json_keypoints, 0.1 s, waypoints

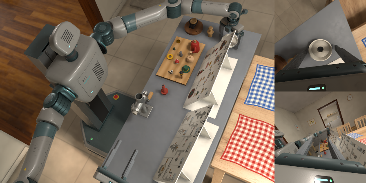R 543 -295 1189, -1 100 0, 84 1 -55, 70. L 678 645 813, 0 0 -100, 92 -39 0, 128. Base. Camera 925 -473 2275, -37 34 -86, 87 46 -19
{"right": {"points": [544.2, -414.7, 1189.6, 505.6, -295.0, 1214.0, 580.7, -294.4, 1164.8]}, "left": {"points": [678.1, 645.2, 932.6, 746.1, 616.3, 812.6, 610.3, 674.0, 812.5]}, "base": [0.0, 0.0, 0.000]}

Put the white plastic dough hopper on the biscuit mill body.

{"right": {"points": [544.0, -414.7, 1189.4, 506.1, -294.9, 1214.6, 580.4, -294.4, 1164.2]}, "left": {"points": [679.2, 645.4, 932.2, 746.6, 616.2, 812.0, 610.4, 673.1, 812.4]}, "base": [0.0, 0.1, 0.000]}
